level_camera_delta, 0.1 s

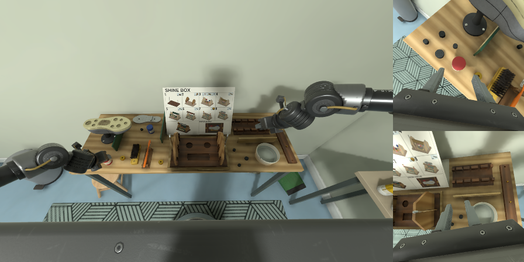R 309 519 417, -9 87 49, 98 0 18, 30. L -489 670 309, -25 87 42, 86 0 51, 66. Base. Camera 1564, 0 80 60, 100 0 0

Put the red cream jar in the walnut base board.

R500500500 L496512505 B500500500
